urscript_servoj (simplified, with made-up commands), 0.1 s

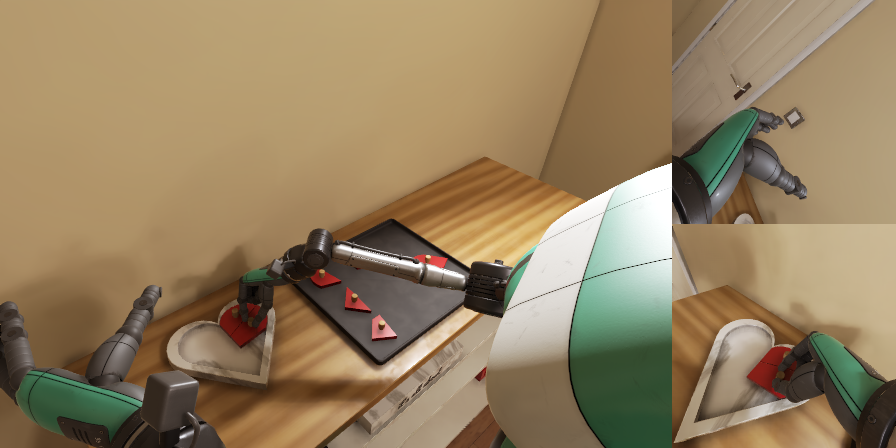R joints 23 44 -13 96 49 -57 33, 577 -298 43, 9 39 -92, 98 -20 1, 6, tips 16 31 125, 16 59 126, 7 45 64, -10 42 57, -22 41 52. L joints 44 28 -30 137 1 -67 128, 518 43 439, 61 -79 3, -79 -61 -4, 96, tips 15 12 123, 21 -106 124, 4 -106 125, -13 -107 122, -28 -104 102. Torso joints 238. Base. Camera 211 227 748, 27 -76 -60, -94 -35 3
right: servoj([0.3966, 0.7725, -0.2236, 1.6699, 0.8484, -0.9881, 0.5672])
right: rq_move(240)
right: set_thumb([0.016, 0.031, 0.125])
right: set_index([0.016, 0.059, 0.126])
right: set_middle([0.007, 0.045, 0.064])
right: set_ring([-0.010, 0.042, 0.057])
right: set_little([-0.022, 0.041, 0.052])
left: servoj([0.7714, 0.4919, -0.5260, 2.3839, 0.0194, -1.1661, 2.2287])
left: rq_move(0)
left: set_thumb([0.015, 0.012, 0.123])
left: set_index([0.021, -0.106, 0.124])
left: set_middle([0.004, -0.106, 0.125])
left: set_ring([-0.013, -0.107, 0.122])
left: set_little([-0.028, -0.104, 0.102])
set_torso([0.238])
set_base([0.000, 0.000, 0.0000])

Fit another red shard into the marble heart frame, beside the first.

right: servoj([0.3961, 0.7769, -0.2201, 1.6760, 0.8519, -0.9935, 0.5692])
right: rq_move(226)
right: set_thumb([0.016, 0.026, 0.125])
right: set_index([0.015, 0.065, 0.126])
right: set_middle([0.007, 0.045, 0.065])
right: set_ring([-0.010, 0.042, 0.058])
right: set_little([-0.022, 0.041, 0.053])
set_base([0.000, 0.000, 0.0002])
